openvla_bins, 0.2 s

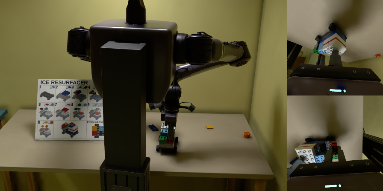R 121 180 1622, 0 93 36, -15 36 -92, 15. L 113 119 1724, 34 93 -14, 81 -22 55, 0. Base. Camera 852, 0 -93 -36

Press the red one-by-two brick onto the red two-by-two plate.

127 132 130 128 128 128 0 128 128 128 128 128 128 3 128 128 128
